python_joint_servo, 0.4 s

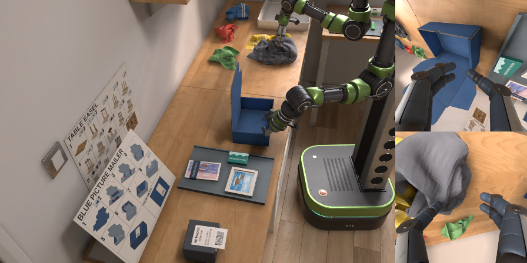R joints 35 -12 118 -17 -83 -117, 378 -412 135, 24 22 -95, 5 97 24, 70, tips 0 -44 145, 12 43 147, -12 43 146. L joints 25 -5 110 11 -77 -119, 498 283 164, 34 -61 -71, 38 78 -50, 20, tips 0 19 146, 12 -18 146, -12 -18 146. Torso joints 719. Base. Camera 618 1395 1221, 10 -71 -70, -99 -5 -10
right.servo_j([0.605, -0.205, 2.053, -0.297, -1.440, -2.040])
right.gripper.move(0.070)
right.move_thumb(0.000, -0.044, 0.145)
right.move_index(0.012, 0.043, 0.147)
right.move_middle(-0.012, 0.043, 0.146)
left.servo_j([0.431, -0.089, 1.926, 0.188, -1.338, -2.085])
left.gripper.move(0.020)
left.move_thumb(0.000, 0.019, 0.146)
left.move_index(0.012, -0.018, 0.146)
left.move_middle(-0.012, -0.018, 0.146)
torso.move(0.719)
base.move(0.000, 0.000, 0.000)

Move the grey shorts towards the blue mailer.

right.servo_j([0.622, -0.209, 1.890, -0.307, -1.271, -2.005])
left.move_index(0.012, -0.018, 0.147)
left.move_middle(-0.012, -0.018, 0.147)
